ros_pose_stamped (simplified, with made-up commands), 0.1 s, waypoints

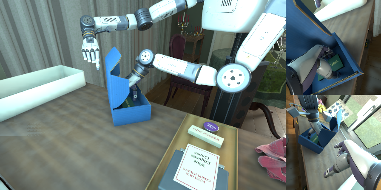R 640 -164 883, -5 14 -99, 1 99 14, 69, tips 15 -11 124, 15 104 124, 6 44 74, -10 40 66, -21 39 59. L 530 -27 749, 0 0 -100, -100 0 0, 67, tips 15 -6 124, 21 -88 126, 3 -87 125, -12 -88 122, -27 -87 110. Camera 632 576 1099, -26 -84 -47, -96 29 2
right_pose: {position: {x: 0.6403, y: -0.1643, z: 0.8831}, orientation: {x: -0.002, y: -0.997, z: -0.071, w: 0.027}}
right_gripper: {position: 0.0693}
right_thumb: {thumb_x: 0.0150, thumb_y: -0.0105, thumb_z: 0.1235}
right_index: {index_x: 0.0153, index_y: 0.1037, index_z: 0.1244}
right_middle: {middle_x: 0.0063, middle_y: 0.0440, middle_z: 0.0741}
right_ring: {ring_x: -0.0096, ring_y: 0.0402, ring_z: 0.0656}
right_little: {little_x: -0.0215, little_y: 0.0394, little_z: 0.0593}
left_pose: {position: {x: 0.5297, y: -0.0272, z: 0.7490}, orientation: {x: 0.709, y: -0.705, z: -0.002, w: 0.001}}
left_gripper: {position: 0.0668}
left_thumb: {thumb_x: 0.0146, thumb_y: -0.0056, thumb_z: 0.1244}
left_index: {index_x: 0.0209, index_y: -0.0877, index_z: 0.1257}
left_middle: {middle_x: 0.0034, middle_y: -0.0872, middle_z: 0.1253}
left_ring: {ring_x: -0.0124, ring_y: -0.0878, ring_z: 0.1216}
left_little: {little_x: -0.0267, little_y: -0.0867, little_z: 0.1099}

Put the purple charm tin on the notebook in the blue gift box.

right_pose: {position: {x: 0.6404, y: -0.1649, z: 0.8841}, orientation: {x: -0.002, y: -0.997, z: -0.071, w: 0.027}}
right_gripper: {position: 0.0692}
right_thumb: {thumb_x: 0.0151, thumb_y: -0.0097, thumb_z: 0.1244}
right_index: {index_x: 0.0153, index_y: 0.1037, index_z: 0.1246}
right_middle: {middle_x: 0.0063, middle_y: 0.0435, middle_z: 0.0745}
right_ring: {ring_x: -0.0096, ring_y: 0.0402, ring_z: 0.0654}
right_little: {little_x: -0.0213, little_y: 0.0394, little_z: 0.0591}
left_pose: {position: {x: 0.5298, y: -0.0277, z: 0.7690}, orientation: {x: 0.709, y: -0.706, z: -0.002, w: 0.001}}
left_gripper: {position: 0.0679}
left_thumb: {thumb_x: 0.0147, thumb_y: -0.0057, thumb_z: 0.1245}
left_index: {index_x: 0.0209, index_y: -0.0884, index_z: 0.1256}
left_middle: {middle_x: 0.0035, middle_y: -0.0874, middle_z: 0.1253}
left_ring: {ring_x: -0.0123, ring_y: -0.0880, ring_z: 0.1216}
left_little: {little_x: -0.0274, little_y: -0.0901, little_z: 0.1086}
